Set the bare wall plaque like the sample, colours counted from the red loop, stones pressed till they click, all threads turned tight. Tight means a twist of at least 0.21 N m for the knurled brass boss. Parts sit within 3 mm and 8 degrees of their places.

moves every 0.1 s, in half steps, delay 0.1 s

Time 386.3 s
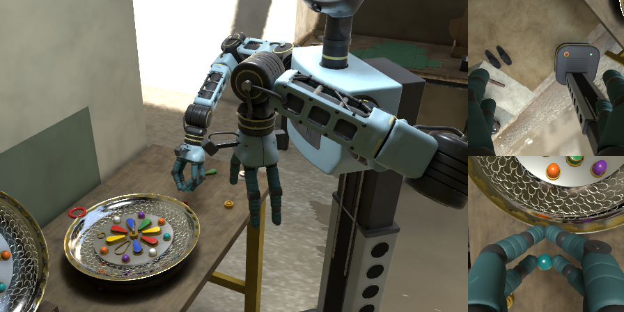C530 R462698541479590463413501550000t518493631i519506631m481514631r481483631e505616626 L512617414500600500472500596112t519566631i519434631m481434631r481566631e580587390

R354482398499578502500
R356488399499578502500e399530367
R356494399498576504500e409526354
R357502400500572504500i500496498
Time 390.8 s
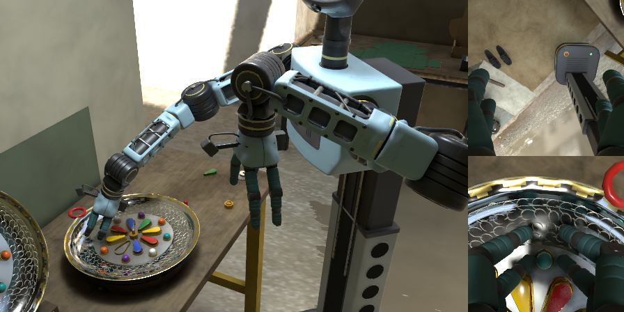C530 R404710503456590496490500600027t518478631i519521631m481521631r481480631e478634558 L512617414500600500472500596112t519566631i519434631m481434631r481566631e580587390

R502494501i500499500
R502490501
R502478501e496484505
R501466503
R503470503
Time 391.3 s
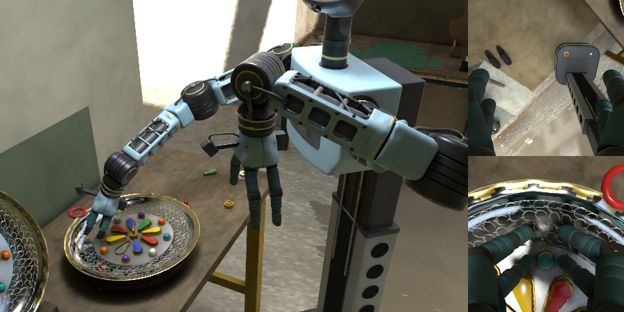C530 R404708503456590496490500600025t518479631i519521631m481521631r481479631e478633558 L512617414500600500472500596112t519566631i519434631m481434631r481566631e580587390

R503480503
hold
hold
hold
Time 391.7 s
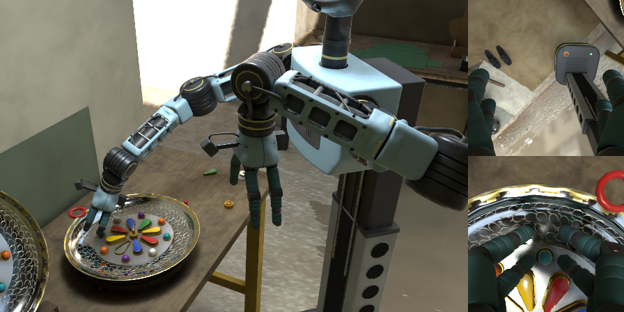C530 R404705503456590496490500600025t518479631i519520631m481521631r481479631e476631560 L512617414500600500472500596112t519566631i519434631m481434631r481566631e580587390

Rt500505500i500495500m500495500r500506500
R502498501i500494500
Rt500505500m500495500r500506500
Rt500505500i500494500m500495500r500506500
Rt500505500i500494500m500495500r500506500
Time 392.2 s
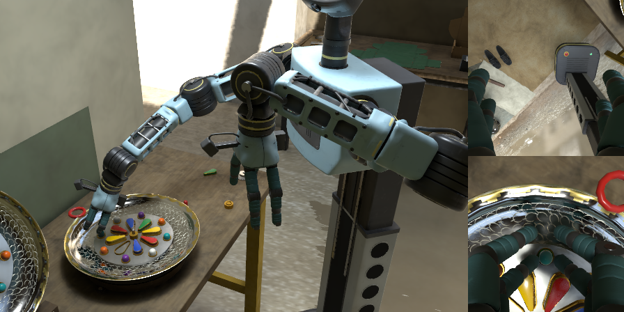C530 R404705503456590496490500600015t518484631i519515631m481516631r481485631e476631560 L512617414500600500472500596112t519566631i519434631m481434631r481566631e580587390

R501502503t500505500i500494500m500495500r500506500
R501506503t500505500i500494500m500495500r500506500
R501510503t500505500i500494500m500495500r500506500
R503512503t500505500i500495500m500495500r500505500
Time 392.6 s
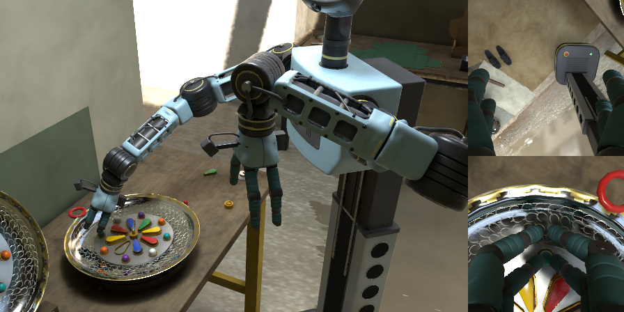C530 R404706503456590496490500600002t518491631i519509631m481510631r481492632e477631559 L512617414500600500472500596112t519566631i519434631m481434631r481566631e580587390

R503512503t500505500m500495500
R503512503t500503498i500495497m500496498r500505497
R503516503t500503498i500494497m500495497r500507496
R501518503t500502498m500495497r500507497
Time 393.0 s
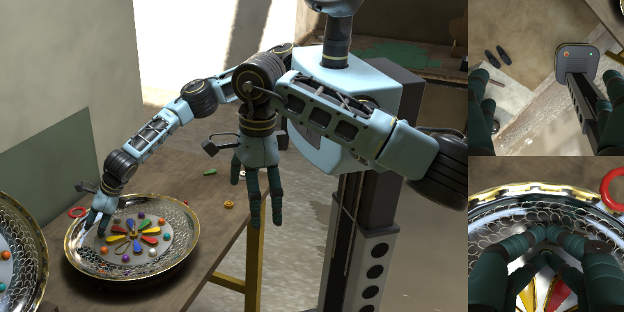C530 R404707503456590496490500600000t518494631i519506632m481509632r481493632e477632559 L512617414500600500472500596112t519566631i519434631m481434631r481566631e580587390

R500522504
R500524504
R500528504
R502530505500500500500
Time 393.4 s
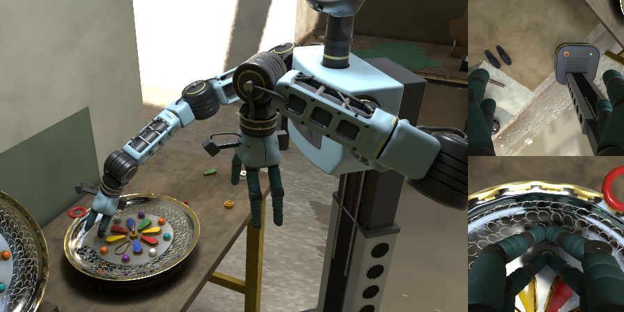C530 R404708502456590496490500600000t518493631i519506631m481509631r481493631e478632557 L512617414500600500472500596112t519566631i519434631m481434631r481566631e580587390

hold
R501530507r500506498
R498502504
hold
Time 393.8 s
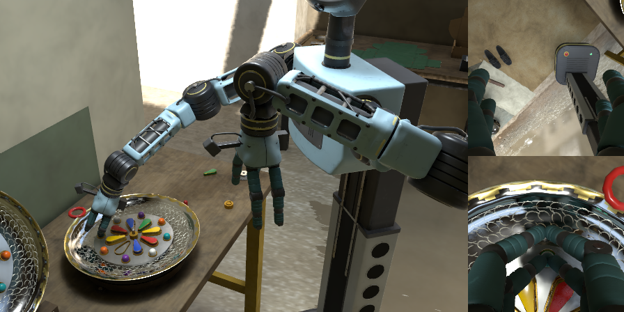C530 R404708502456590495490501600000t518493631i519506631m481510630r481493631e478633556 L513617414500600500472500596112t519566631i519434631m481434631r481566631e579587390

Rt500502499i500496498
hold
R500504504
hold
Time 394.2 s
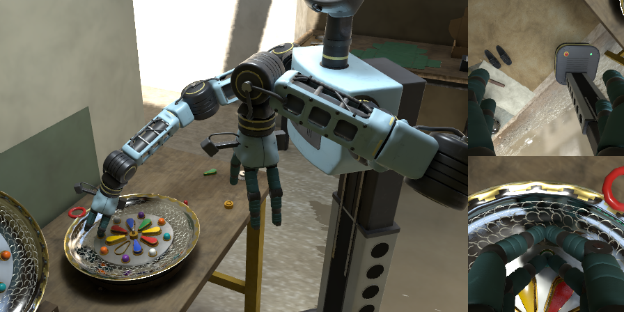C530 R404708502457590495490500600000t518493631i519506631m481510631r481493631e478632557 L512617414500600500472500596112t519566631i519434631m481434631r481566631e579587390

R502498505499500502500t500500499i500498498m500496498r500505498
R502482505t500493500i500507500m500503500r500496500
R510464517499490502500t500484500i500517500m500513500r500485500
R527444539500470500500t500482501i500521501m500517501r500481500
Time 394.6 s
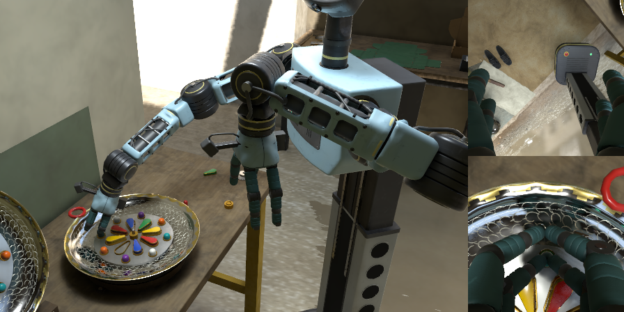C530 R404707502456590495490500599003t518489630i519508630m481510630r481492631e477632558 L512617414500600500472500596112t519566631i519434631m481434631r481566631e580587390

R550438568500446500500i500516500
R574446598500420500500e510460686
R590462617499402497500i500503500
R601478628499388497500r500498500
